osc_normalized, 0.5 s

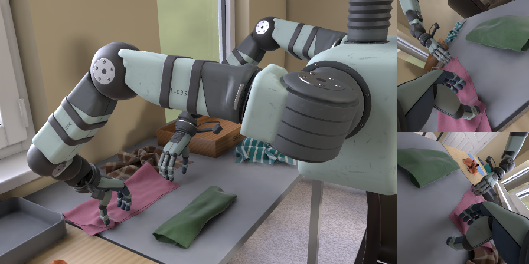R 535 -67 765, 2 8 -100, 2 100 8, 48, tips 12 9 104, 18 70 105, 3 70 105, -10 70 102. L 533 170 762, 0 -7 -100, -3 100 -7, 50, tips 13 -7 104, 18 -70 105, 3 -70 105, -11 -70 102. Base. Camera -79 681 1223, 55 -77 -33, -82 -57 -4

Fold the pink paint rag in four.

[-0.004, -0.010, 0.241, 0.000, 0.000, 0.000, -0.18, 0.000, 0.000, 0.000, 0.000, 0.000, 0.000, 0.000, 0.000, 0.000, 0.000, 0.000, 0.000, 0.000, 0.008, 0.238, -0.006, -0.004, 0.000, -0.20, 0.000, -0.008, 0.000, 0.000, 0.000, 0.000, 0.000, 0.000, 0.000, 0.000, 0.000, 0.000, 0.000, 0.000, 0.000]
